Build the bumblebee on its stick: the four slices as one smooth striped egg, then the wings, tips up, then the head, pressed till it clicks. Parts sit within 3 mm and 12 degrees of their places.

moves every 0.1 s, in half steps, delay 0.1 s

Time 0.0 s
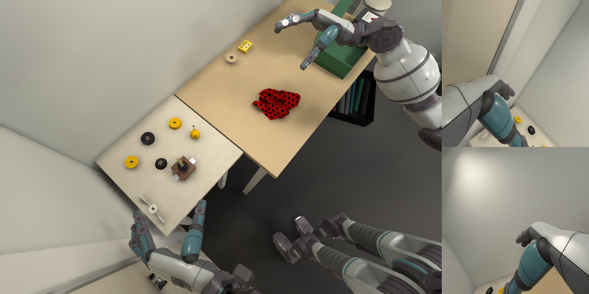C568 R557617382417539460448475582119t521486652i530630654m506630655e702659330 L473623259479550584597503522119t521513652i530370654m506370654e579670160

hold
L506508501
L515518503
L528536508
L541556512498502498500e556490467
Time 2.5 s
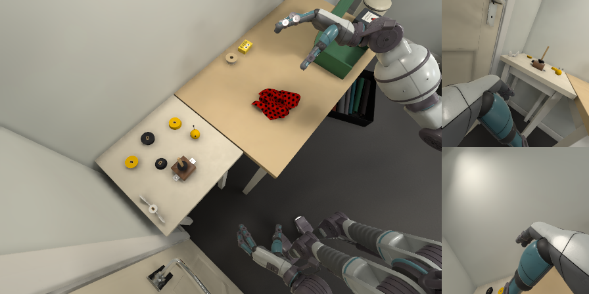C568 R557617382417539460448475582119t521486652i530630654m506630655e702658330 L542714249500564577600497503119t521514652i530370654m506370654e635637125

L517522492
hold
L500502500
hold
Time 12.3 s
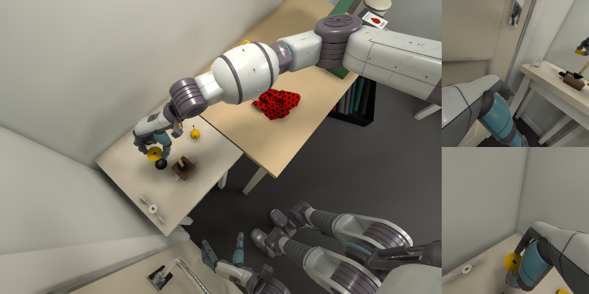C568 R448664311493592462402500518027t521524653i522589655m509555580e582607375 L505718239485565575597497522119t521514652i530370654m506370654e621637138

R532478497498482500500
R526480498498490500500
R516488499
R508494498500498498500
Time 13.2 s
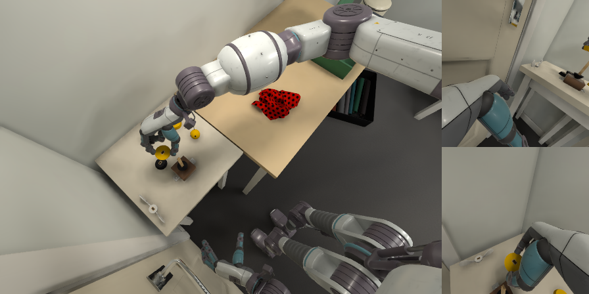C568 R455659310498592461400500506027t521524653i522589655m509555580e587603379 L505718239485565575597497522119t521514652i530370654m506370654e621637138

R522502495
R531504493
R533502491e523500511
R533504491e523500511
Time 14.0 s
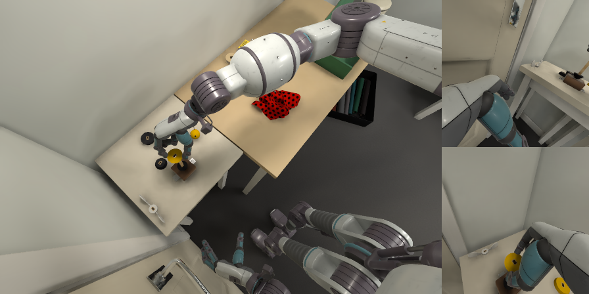C568 R465660308498592461400500506027t521524653i522589655m509555580e595604383 L505718239485565575597497522119t521514652i530370654m506370654e621637138

R502508498
R500510500
R500508500
R500506500
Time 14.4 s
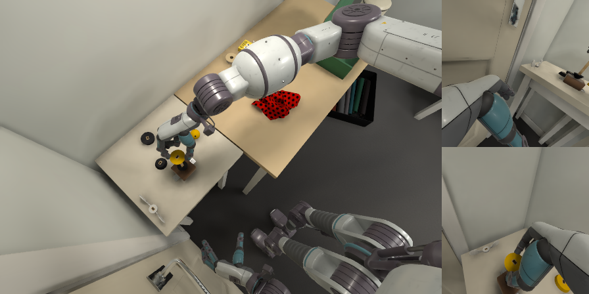C568 R467662307498592460400501506027t521524653i522589655m509555580e596605383 L505718239485565575597497522119t521514652i530370654m506370654e621637138

hold
hold
hold
R500512500t501509499i501491499
R500530500t500501500i500499500
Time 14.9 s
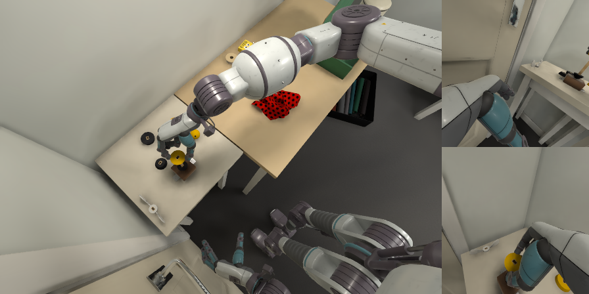C568 R467663307498592460400501506027t521524653i522589655m509555580e596605383 L505718239485565575597497522119t521514652i530370654m506370654e621637138

R500554500t500499500i500501500
R500570500e503532487
R500574500t500499500i500501500e503532485
R498564502e503530485
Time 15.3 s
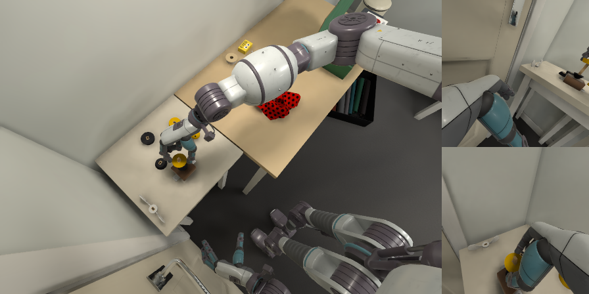C568 R467673307499592460400501506030t521522653i522591655m509555580e596610380 L505718239485565575597497522119t521514652i530370654m506370654e621637138

R500548502t500495500i499505500m500500501e504522489
R502532500t500493500i499508500m500499506e503514493
R500514500t501495500i500506500m500500507e502508498
R500504500t500499500m500500508e502504500
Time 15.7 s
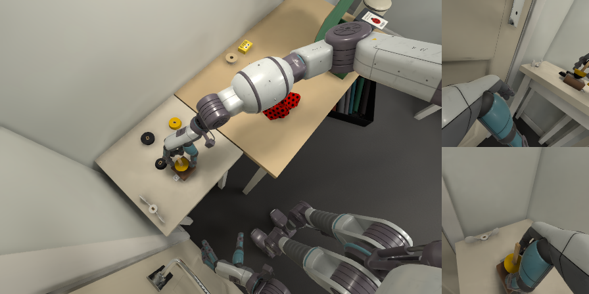C568 R467684307499592460400501506037t521518653i521596655m509555581e596615378 L505718239485565575597497522119t521514652i530370654m506370654e621637138

Rt500501500m500500507e502500500
Rm500500506
hold
hold
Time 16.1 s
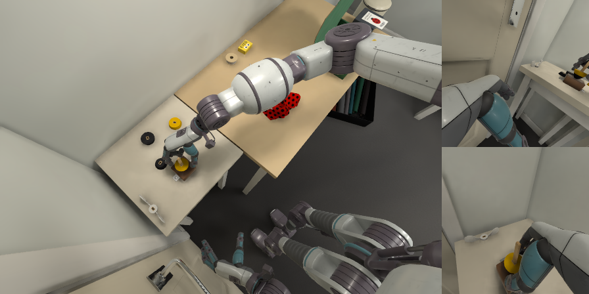C568 R467684307498592461400501506039t521517653i522599655m509554591e596615378 L505718239485565575597497522119t521514652i530370654m506370654e621637138

R501496512t500498500i500502500
R498490529500502500500t500495500i500505500
R487488552t500493500i500507500
R471490567500504500500e494476509
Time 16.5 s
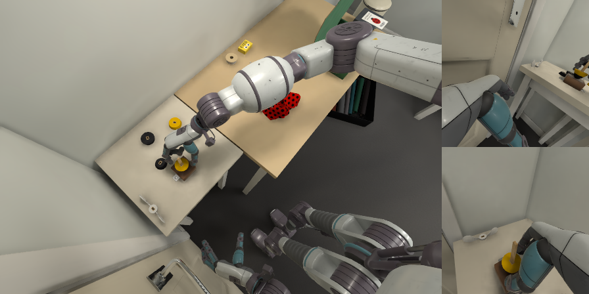C568 R467683310498592460400501507042t521515653i522601655m509555593e597615379 L505718239485565575597497522119t521514652i530370654m506370654e621637138

R448496572500506500500e475480499
R427504569500510502500e456488487
R413510560500510502500
R405512555500510502500
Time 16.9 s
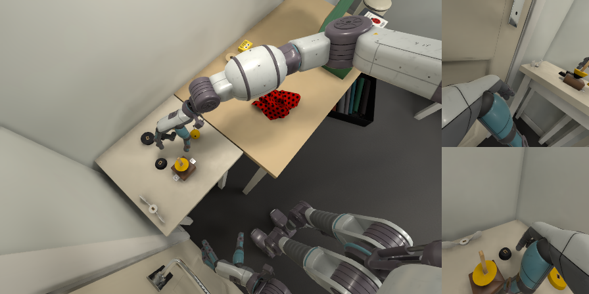C568 R456683324496592460401501511049t521510653i522606655m509555593e592611378 L505718239485565575597497522119t521514652i530370654m506370654e621637138

R406514549502512502500
R414518545502512502500
R424522537502510502500e435502455
R439526529502508502500e444502457
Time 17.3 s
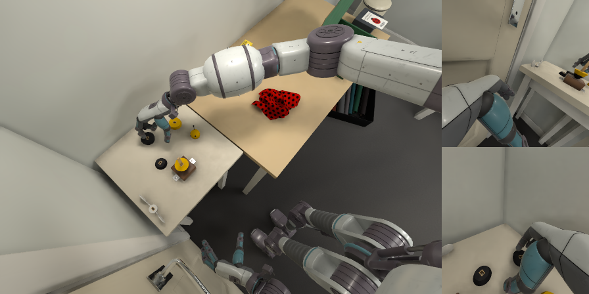C568 R437686335493592460402501518049t521510653i522606655m509555593e577612369 L505718239485565575597497522119t521514652i530370654m506370654e621637138

R461528519
R480528510502504502500
R493522504
R498512500
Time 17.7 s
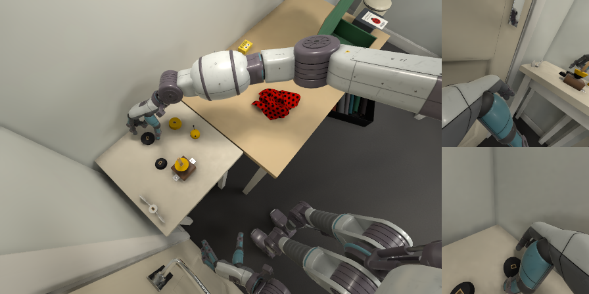C568 R427691340492592461402500522049t521510653i522606655m509555593e569613362 L505718239485565575597497522119t521514652i530370654m506370654e621637138

hold
hold
hold
hold
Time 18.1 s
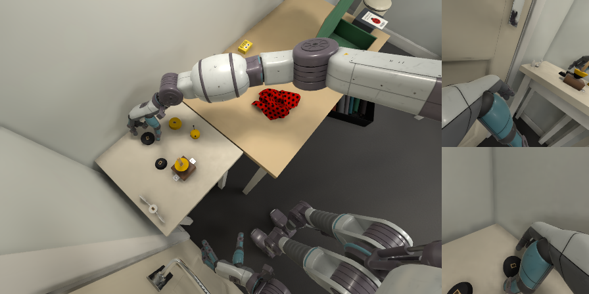C568 R427693340491592462403500523049t521510653i522606655m509555593e568614361 L505718239485565575597497522119t521514652i530370654m506370654e621637138

R500510500t500505500i500497500
R500518500t500507500i500496500
R500522500i500496500
R500516500t501505500i500496500
R500510498i500496500
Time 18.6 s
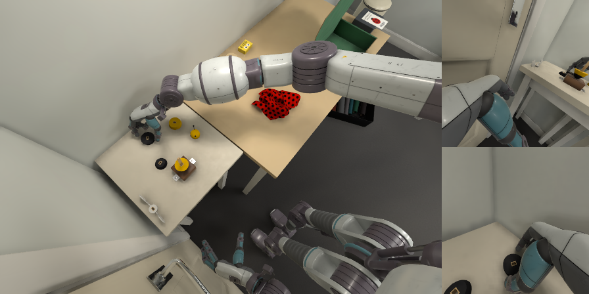C568 R427696340491592462403500523042t521516653i522602655m509555593e568615359 L505718239485565575597497522119t521514652i530370654m506370654e621637138

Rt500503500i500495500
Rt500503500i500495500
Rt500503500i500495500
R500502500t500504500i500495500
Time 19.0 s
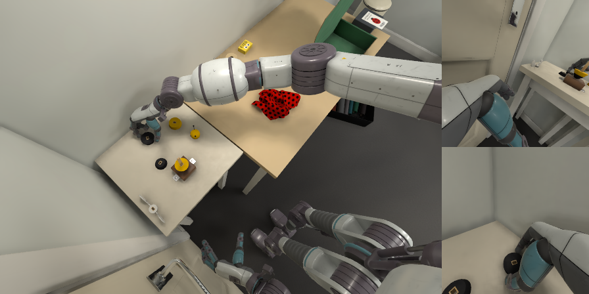C568 R427697340491592462403500523036t522520653i522597655m509555593e568616359 L505718239485565575597497522119t521514652i530370654m506370654e621637138

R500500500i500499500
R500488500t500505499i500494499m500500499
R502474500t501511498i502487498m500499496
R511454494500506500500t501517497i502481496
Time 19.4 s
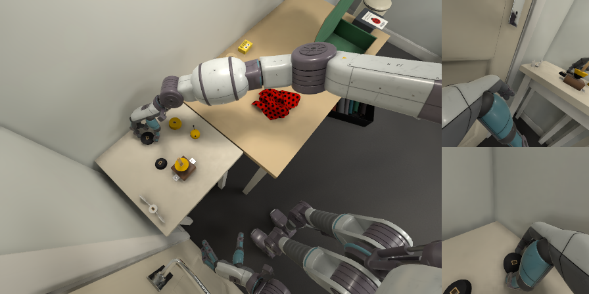C568 R427695340491592462403500523032t521522653i521594655m509555592e568616359 L505718239485565575597497522119t521514652i530370654m506370654e621637138

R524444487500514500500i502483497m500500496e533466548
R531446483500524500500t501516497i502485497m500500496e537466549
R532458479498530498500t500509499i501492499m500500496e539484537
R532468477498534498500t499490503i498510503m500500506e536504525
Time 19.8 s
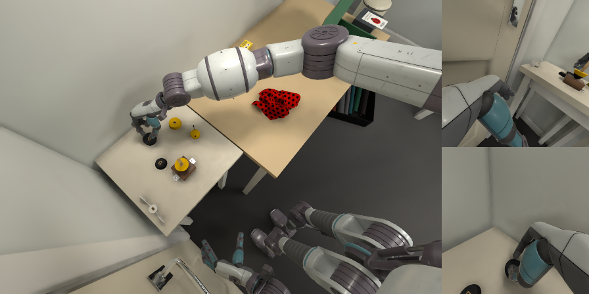C568 R432685337486592464406500535005t523540650i524575651m509554586e574610368 L505718239485565575597497522119t521514652i530370654m506370654e621637138

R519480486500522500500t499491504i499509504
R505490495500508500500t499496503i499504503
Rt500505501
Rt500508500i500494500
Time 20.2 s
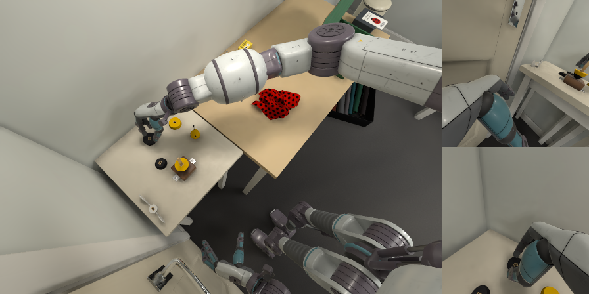C568 R435681335481592465412500547014t521533654i523581655m509554593e579611371 L505718239485565575597497522119t521514652i530370654m506370654e621637138

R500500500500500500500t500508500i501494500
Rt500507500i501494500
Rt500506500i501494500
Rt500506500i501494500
